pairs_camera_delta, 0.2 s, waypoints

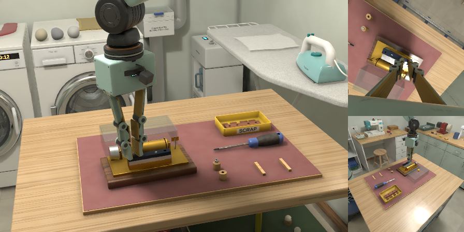R -104 79 1180, 4 91 41, -80 27 -53, 17. Camera 652, -3 -91 -41

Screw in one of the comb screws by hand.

position x=+0 y=-1 z=-1 rotation rx=-0.5 ry=-14.3 rz=-6.4
